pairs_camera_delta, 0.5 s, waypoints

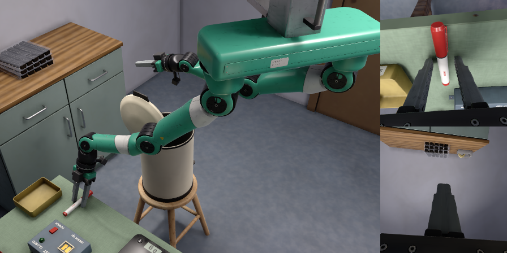R -203 -250 1644, -82 -7 57, -52 53 -68, 0. L -410 275 1519, -25 90 35, 81 39 -43, 36. Base. Camera 1945, 2 -78 -63

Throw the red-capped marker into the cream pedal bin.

R: position x=+0 y=+0 z=+0 | L: position x=-1 y=+2 z=+1 rotation rx=+0.3 ry=+0.2 rz=-0.3 grip=-36 | base forward=+0 left=+0 turn_left=+0.0
